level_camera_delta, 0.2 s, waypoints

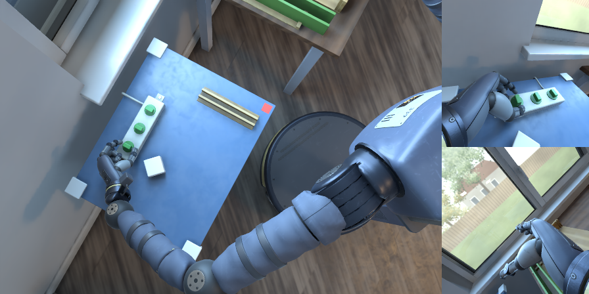R 258 882 568, -98 10 -18, -19 -13 97, 96, tips 15 -12 123, 21 106 124, 4 106 125, -13 107 122, -28 104 102. L -261 1154 117, 36 69 63, 87 -1 -49, 19, tips 17 -23 124, 16 -70 126, 7 -44 68, -10 -42 59, -22 -40 54. Base. Camera 1210, 1 99 10, 100 -1 0

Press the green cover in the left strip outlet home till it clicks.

R500500500 L500499500500500500501t498502500i500498500m500500505r500501504l501501504 B500500500
